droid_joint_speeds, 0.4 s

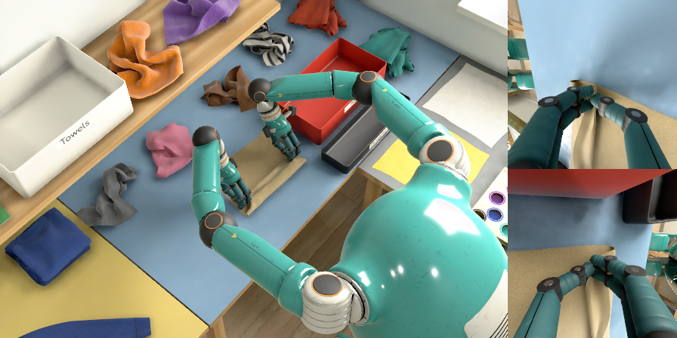R joints 100 48 -70 66 -77 105 43, 522 -182 20, -48 1 -88, -88 1 48, 0, tips 0 -5 143, 12 6 145, -12 5 145. L joints 105 26 -68 50 -81 105 48, 527 36 19, -47 0 -88, 88 0 -47, 0, tips 0 5 143, 12 -6 145, -12 -5 144. Torso joints 364. Base. Camera -197 725 1614, 40 -41 -82, -76 -65 -4

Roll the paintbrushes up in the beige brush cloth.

[0.02, -0.01, 0.00, -0.02, 0.00, 0.02, -0.01, 1.00, 0.000, -0.050, 0.022, 0.000, 0.044, 0.016, 0.000, 0.045, 0.016, 0.02, 0.00, 0.00, -0.02, 0.00, 0.01, -0.01, 1.00, 0.000, 0.051, 0.023, 0.000, -0.042, 0.015, 0.000, -0.040, 0.015, 0.000, 0.000, 0.000, 0.000]
